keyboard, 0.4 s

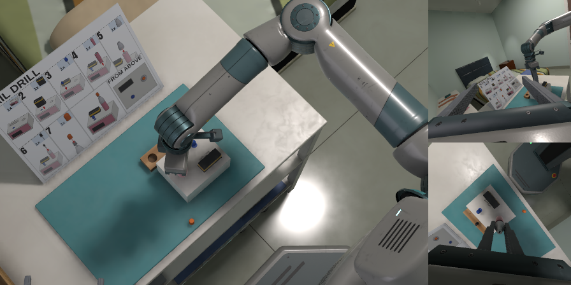R -69 1558 471, 0 100 0, -9 0 -100, 26. L -284 1333 155, -1 7 100, 98 21 0, 128. Camera 1721, 1 95 32, 100 -1 0

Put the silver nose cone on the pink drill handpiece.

R> d1 f6 x26
